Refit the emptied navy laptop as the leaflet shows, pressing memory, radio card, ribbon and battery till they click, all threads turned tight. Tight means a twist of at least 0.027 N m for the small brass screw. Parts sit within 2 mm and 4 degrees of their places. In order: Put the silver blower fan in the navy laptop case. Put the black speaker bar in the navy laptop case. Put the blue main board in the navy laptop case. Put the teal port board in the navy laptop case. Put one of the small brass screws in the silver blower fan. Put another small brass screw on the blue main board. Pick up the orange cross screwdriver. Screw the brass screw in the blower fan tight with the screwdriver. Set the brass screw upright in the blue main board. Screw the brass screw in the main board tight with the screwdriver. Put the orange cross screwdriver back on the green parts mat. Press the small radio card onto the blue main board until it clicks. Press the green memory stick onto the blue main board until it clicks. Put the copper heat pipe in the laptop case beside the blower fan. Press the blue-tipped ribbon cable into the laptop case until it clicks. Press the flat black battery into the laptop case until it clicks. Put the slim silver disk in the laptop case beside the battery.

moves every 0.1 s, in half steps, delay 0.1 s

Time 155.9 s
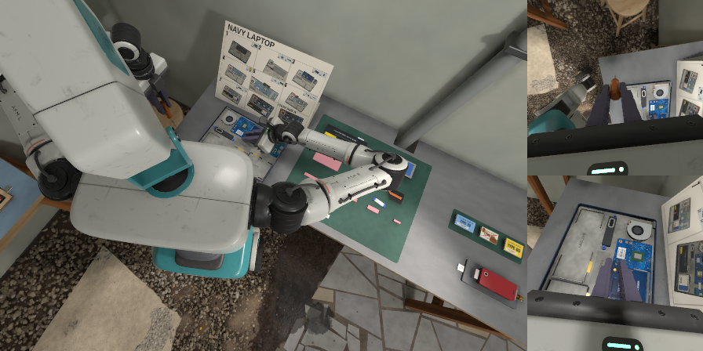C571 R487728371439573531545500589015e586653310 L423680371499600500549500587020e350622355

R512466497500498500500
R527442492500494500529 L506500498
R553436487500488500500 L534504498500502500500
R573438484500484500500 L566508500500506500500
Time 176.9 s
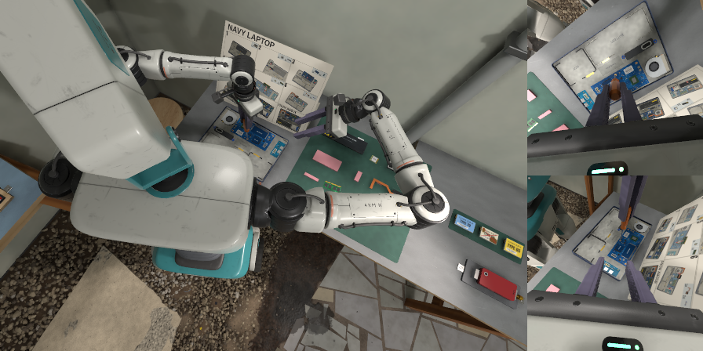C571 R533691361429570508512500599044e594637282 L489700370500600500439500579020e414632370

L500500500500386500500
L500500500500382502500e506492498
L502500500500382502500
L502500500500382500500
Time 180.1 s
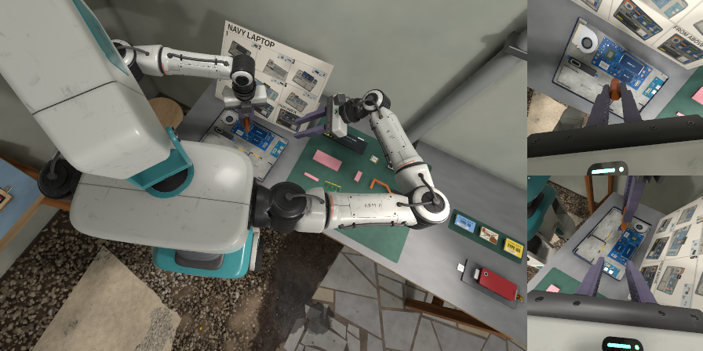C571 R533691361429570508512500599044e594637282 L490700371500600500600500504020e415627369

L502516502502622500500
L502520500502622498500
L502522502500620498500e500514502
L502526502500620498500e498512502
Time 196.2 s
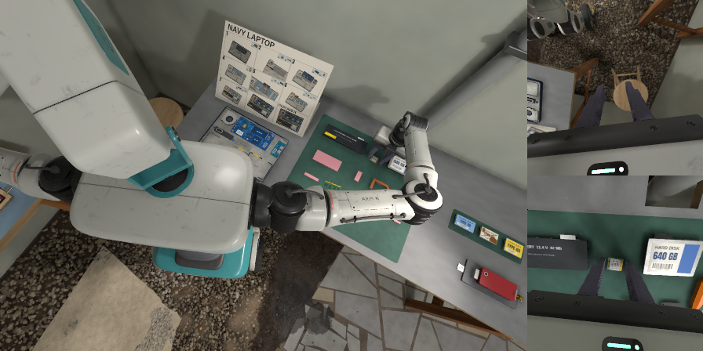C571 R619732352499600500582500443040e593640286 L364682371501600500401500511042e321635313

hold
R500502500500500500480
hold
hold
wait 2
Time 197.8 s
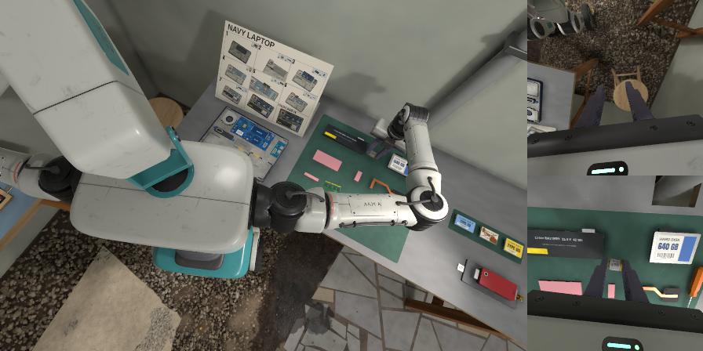C571 R610721353500600500582500443029e594638281 L365681371500600500401500511042e321635313

R391494516
R391500516498498502500
R391502516
R391502518500498502500
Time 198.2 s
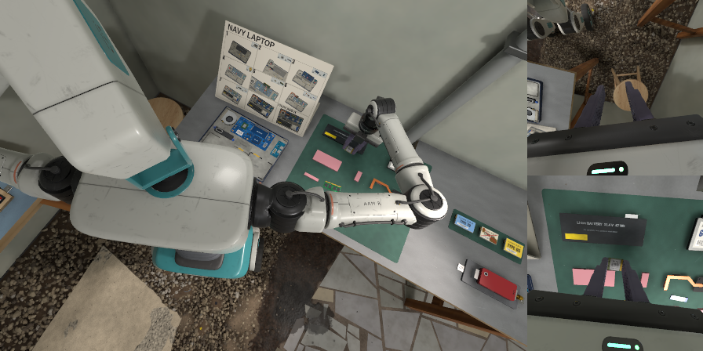C571 R586719357500600500583499444029e594638282 L365681371500600500401500511042e321635313

R391500516
R391500516e495508548
R391500516e491508558
R393500518500498502500e488508561
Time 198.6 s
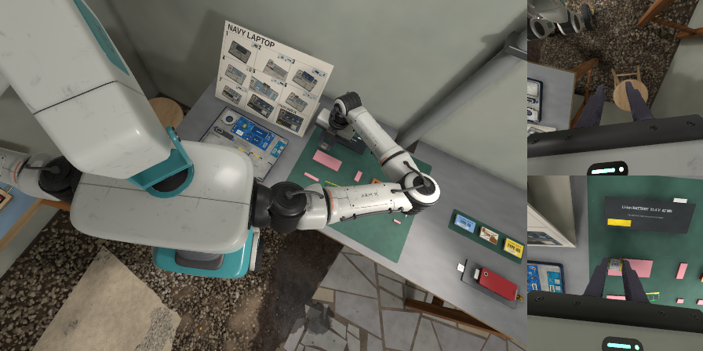C571 R559719361500600500584500445029e592641294 L365681371500600500401500511042e321635313

R393500516
R393500516
R391500518
R391500516500498500500
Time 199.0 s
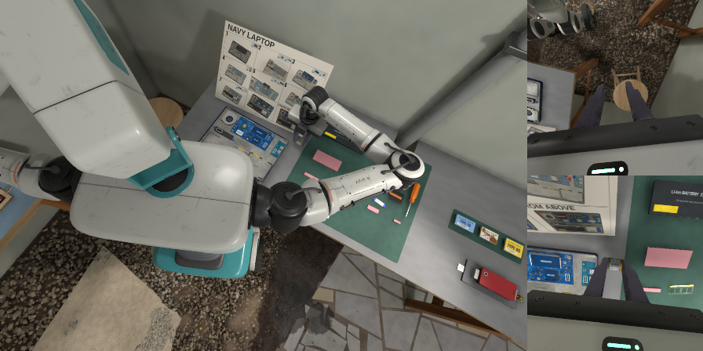C571 R538719364500600500584500446029e589643306 L365682371500600500401500511042e321635313

R391500516
R391502518
R393504518
R403514514500498502500e440514569
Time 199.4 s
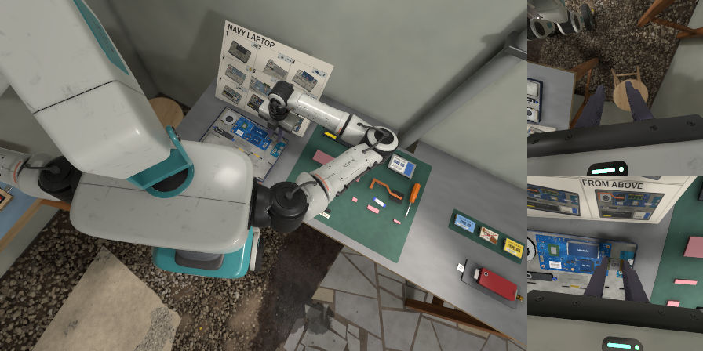C571 R514719367500600500584500447029e579648325 L365682371500600500401500511042e321635313

R419526511e445514555
R448536507
R476538503
R494524502
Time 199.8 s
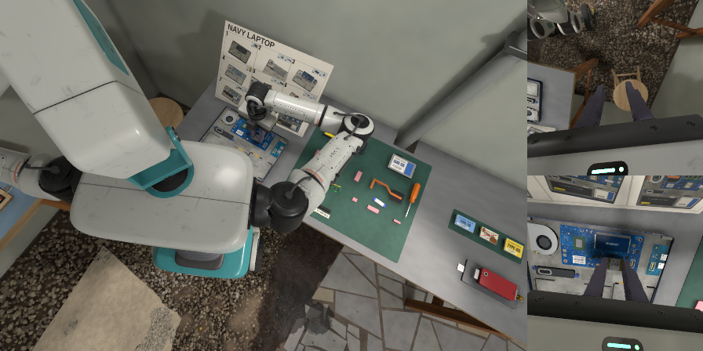C571 R499726369500600499585500447029e567651337 L364682371500600500401500511042e321635313

R500508500502498500500
hold
R500500500500500500500
hold
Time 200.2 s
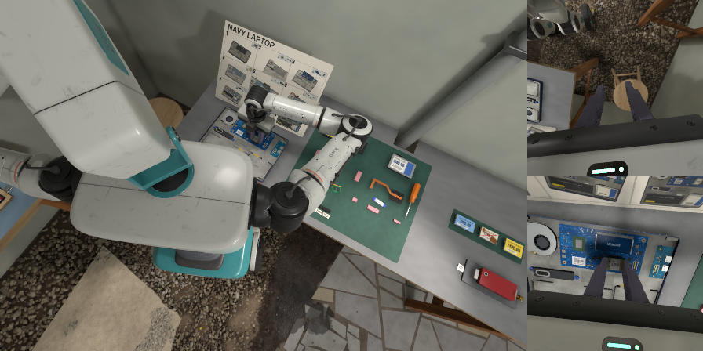C571 R498728369500600500585500448029e566653337 L365682371500600500401500511042e321635313

R500502500
R500504500500498500500
R500506500
R500506500
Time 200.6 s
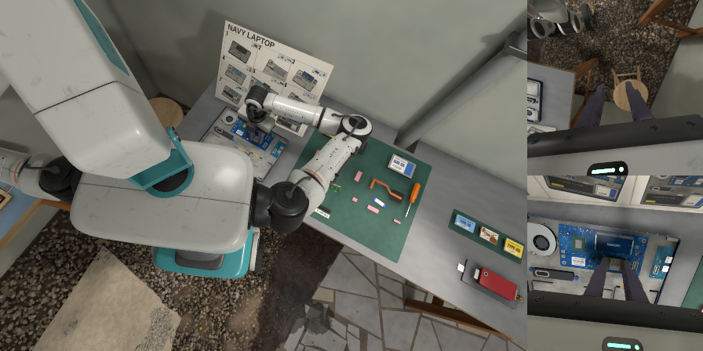C571 R498728370500600500586500448029e566653337 L365682371500600500401500511042e321635313

R500504500
R500504500
hold
hold
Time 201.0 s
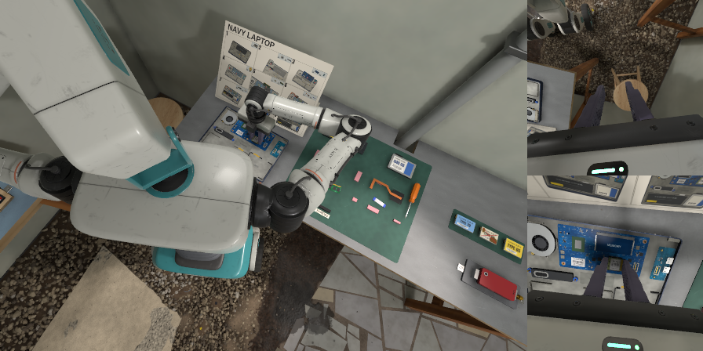C571 R498729370500600500586500448029e566654337 L365682371500600500401500511042e321635313

R500502500500500500510
R500502500500500500505
hold
hold
hold
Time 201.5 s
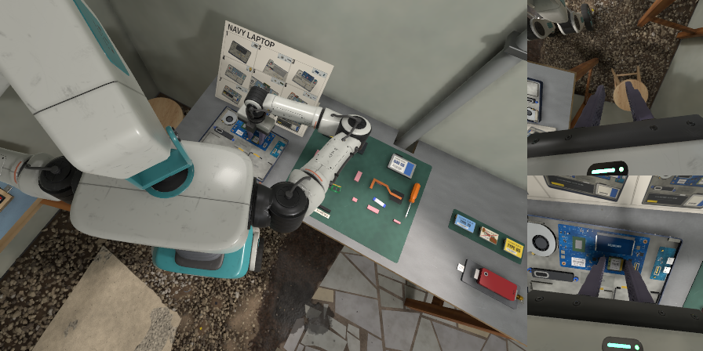C571 R498729370500600500586500448039e566654337 L364682371501600500401500511042e321635313

hold
R500500500
R500494500
R498486500500500500466
R498488500
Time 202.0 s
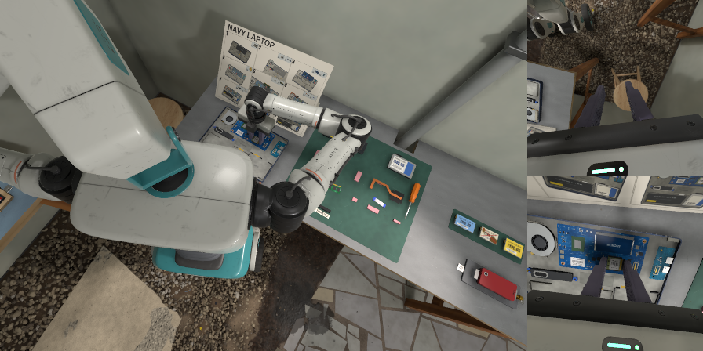C571 R498728370500600500586500448024e566653338 L365682371500600500401500511042e321635313

hold
hold
hold
R500504500
R500508500
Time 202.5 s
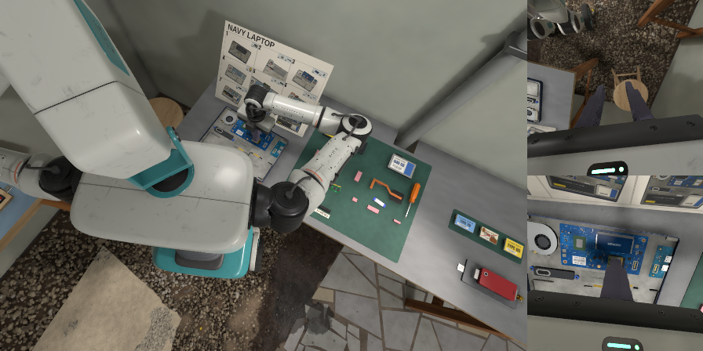C571 R498727369500600500586500448000e566653338 L365682371500600500401500511042e321635313

R500510500
R500510500
hold
hold
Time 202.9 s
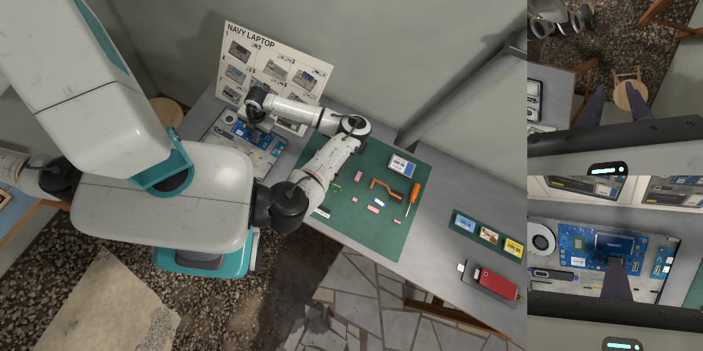C571 R498729370500600500586500448000e566654338 L365681371500600500401500511042e321635313

R500510500
R500514500
R502518500
R502524500
R502530500
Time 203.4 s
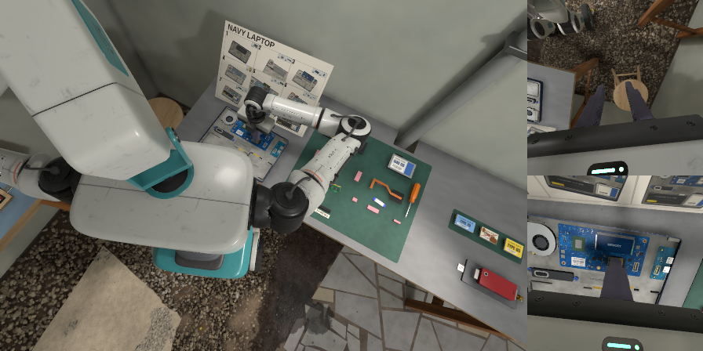C571 R498729370500600500586500448000e566654337 L364681370501600500401500511042e321635313

R502532500
R500532500
hold
hold
R500520500
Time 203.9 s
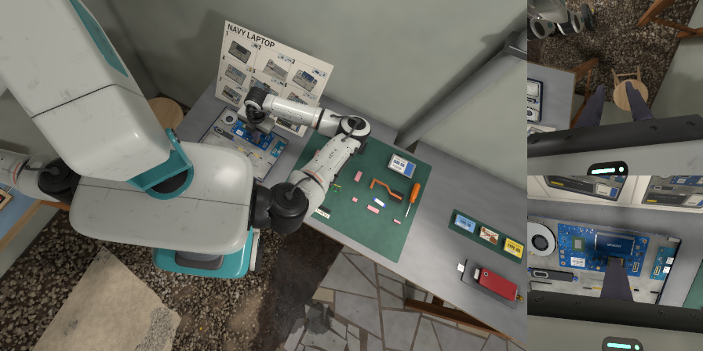C571 R498729370500600500586500448000e566654338 L364681370501600500401500511042e321635313

R500510500
R500496500
R502482498
R517462489500498502500
